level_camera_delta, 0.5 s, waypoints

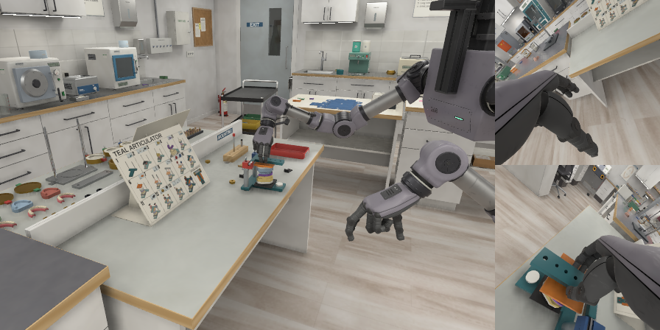R 81 512 1361, 0 100 2, -35 2 -94, 33, tips 15 23 124, 23 71 125, 5 71 125, -12 43 56, -28 40 50. L 298 436 658, 0 100 0, 100 0 -7, 96, tips 15 10 124, 26 -103 125, 5 -104 125, -11 -40 66, -27 -37 59. Base. Camera 650, 0 37 93, 100 0 0

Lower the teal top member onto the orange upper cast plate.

R499502500500500500502t500499500i500501500m500501500r500500500l500500500 L500500500t500500500i500500500m500500500r500500500l500500500 B500500500
